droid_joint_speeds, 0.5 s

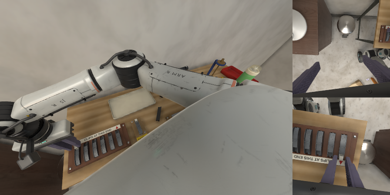R joints 85 -15 -95 70 -94 84 -83, 387 158 855, 1 0 -100, 20 98 1, 24. L joints 15 122 -4 99 123 -98 6, 323 493 1125, 0 0 -100, 0 -100 0, 128. Torso joints 348. Base. Head -35 52. Camera 132 -43 1310, 50 -35 -79, -57 -82 0

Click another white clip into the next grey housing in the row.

[0.09, 0.51, 0.04, 0.67, 0.03, 0.06, 0.52, 0.81, 0.00, 0.00, 0.00, 0.00, 0.00, 0.00, 0.00, 0.00, 0.000, 0.000, 0.000, 0.000, 0.00, 0.00]
